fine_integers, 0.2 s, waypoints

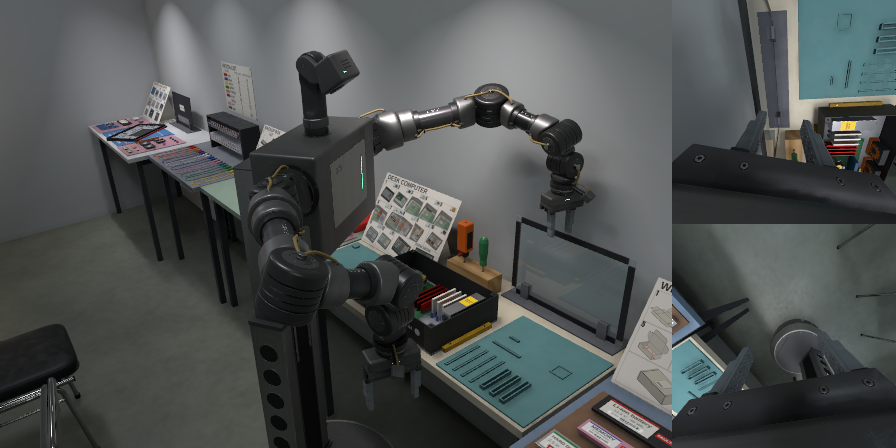R 371 -372 231, 0 0 -100, -74 -67 0, 90. L 626 356 314, 3 3 -100, -74 -67 -4, 47. Base. Camera 693 -1227 1054, -40 81 -42, 91 42 -7
37070,-37240,23092,-28660,12797,19,8951,62573,35565,31363,-28364,12671,-190,4750,0,0,0

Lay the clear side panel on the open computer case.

37089,-37243,23103,-28656,12794,25,8951,63850,35469,31646,-29563,9220,-139,4750,4,0,-2
